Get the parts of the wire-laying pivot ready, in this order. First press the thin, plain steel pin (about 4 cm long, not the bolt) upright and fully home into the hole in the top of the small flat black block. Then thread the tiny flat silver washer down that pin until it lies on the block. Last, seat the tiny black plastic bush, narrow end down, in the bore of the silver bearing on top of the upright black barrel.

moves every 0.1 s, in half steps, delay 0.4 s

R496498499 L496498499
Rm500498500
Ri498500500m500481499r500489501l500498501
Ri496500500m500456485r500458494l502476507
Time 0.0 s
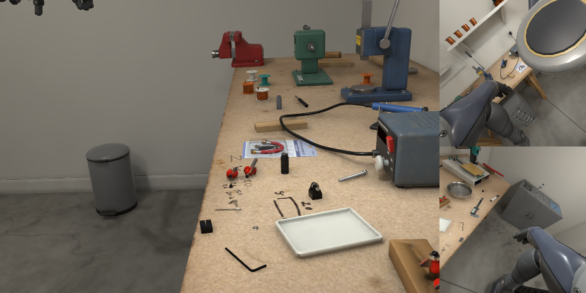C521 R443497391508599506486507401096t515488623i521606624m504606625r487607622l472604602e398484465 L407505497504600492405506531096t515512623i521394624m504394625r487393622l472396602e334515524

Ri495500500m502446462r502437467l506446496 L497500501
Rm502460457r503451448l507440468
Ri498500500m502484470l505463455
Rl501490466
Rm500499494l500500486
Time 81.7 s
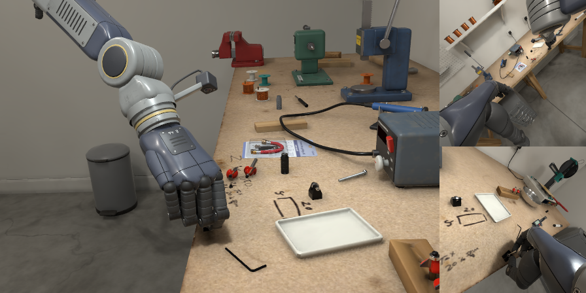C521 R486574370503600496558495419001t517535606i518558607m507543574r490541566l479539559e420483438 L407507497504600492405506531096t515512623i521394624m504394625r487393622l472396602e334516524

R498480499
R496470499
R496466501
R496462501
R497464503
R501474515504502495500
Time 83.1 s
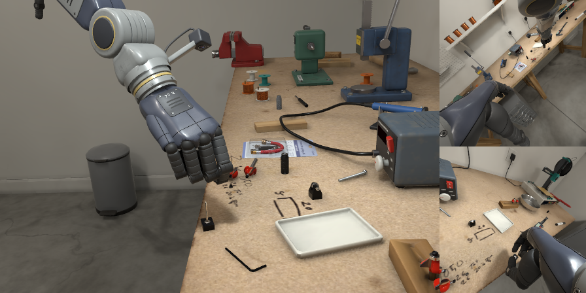C521 R490563383519598509554497416002t517535606i518560607m507543574r490541566l479539560e418469441 L407507496504600492405506531096t515512623i521394624m504394625r487393622l472396602e334516524

R508522537512504483500e502524507
R503534522e501542515
R499538508503500497500e504544508 L497500501
R497530501e502536505
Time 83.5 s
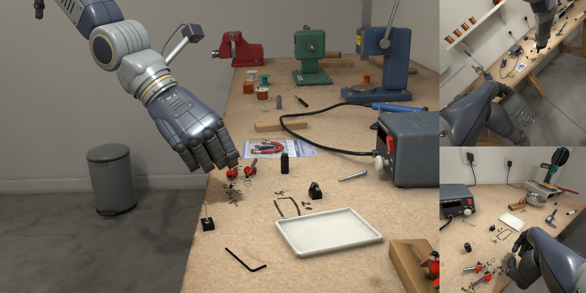C521 R495564398539590520549499413002t517535606i518560607m507543574r490541566l479539560e418461438 L407507497504600492405506531096t515512623i521394624m504394625r487393622l472396602e334516525

R496518499
R496508499
hold
hold
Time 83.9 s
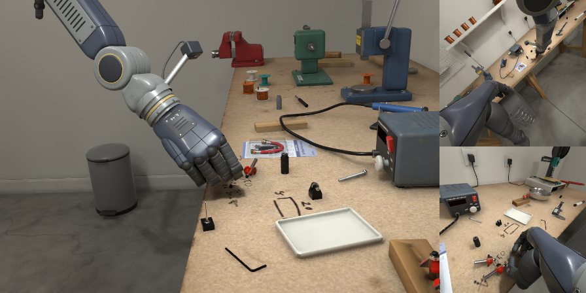C521 R496570402544587524548500412002t517535606i518560607m507543574r490541566l479539560e419468439 L407507497504600492405506531096t515512623i521394624m504394625r487393622l472396602e334517525

hold
hold
hold
hold
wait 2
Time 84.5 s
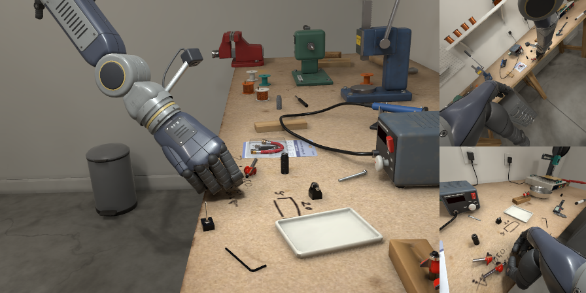C521 R496573402544587524548500412002t517535606i518560607m507543574r490541566l479539560e419471439 L407507496504600492405506531096t515512623i521394624m504394625r487393622l472396602e334517524

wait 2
R496502499
R496508499
R496512499
R496510499
R496504499
hold
R496498501
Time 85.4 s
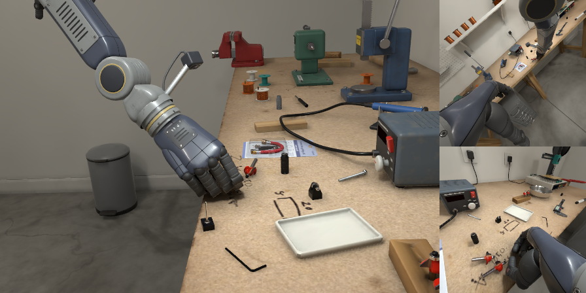C521 R496575402544587524548500412002t517535606i518560607m507543574r490541566l479539560e419472439 L407507496504600492405506531096t515512623i521394624m504394625r487393622l472396602e334517524

hold
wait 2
R498498499
hold
hold
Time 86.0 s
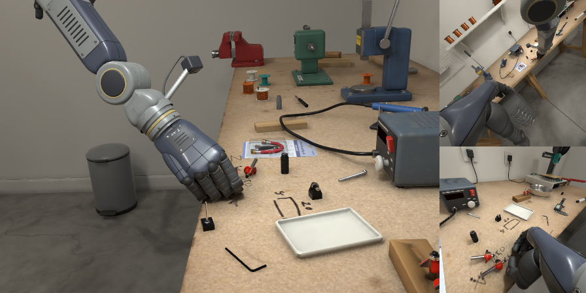C521 R496576402544587524548500412002t517535606i518560607m507543574r490541566l479539560e419473439 L407507496504600492405506531096t515512623i521394624m504394625r487393622l472396602e334517524

hold
Rt500505500i500496500
hold
Ri500495500
Ri500495500
hold
Rt500502500i500497500
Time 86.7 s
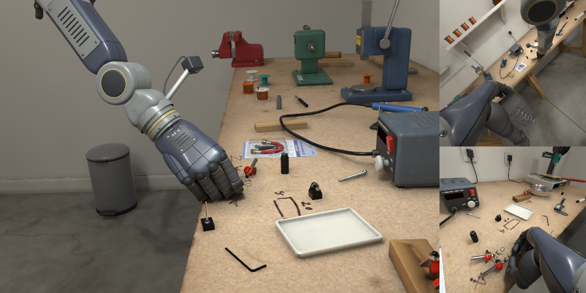C521 R496576402544587524548500412000t517536606i518559608m507543574r490541566l479539560e419474439 L407507496504600492405506531096t515512623i521394624m504394625r487393622l472396602e334517524

Rt500499499i500500499m500500499r500500499l500500499
Rm500500498
Rt500501499i500499499r500500498
Rl501500499
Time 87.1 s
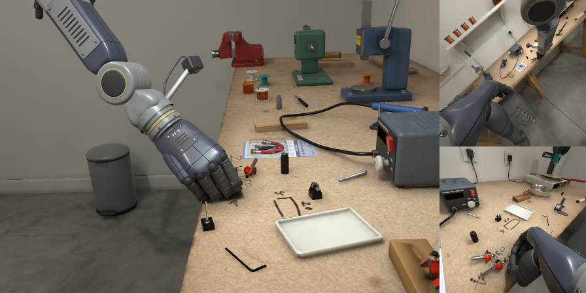C521 R496576402544587524548500412000t517539606i519554608m507543574r490541566l479539560e419473439 L407507496504600492405506531096t515512623i521394624m504394625r487393622l472396602e334517524

hold
Rm500500499
R496494499i500498500
R496490499
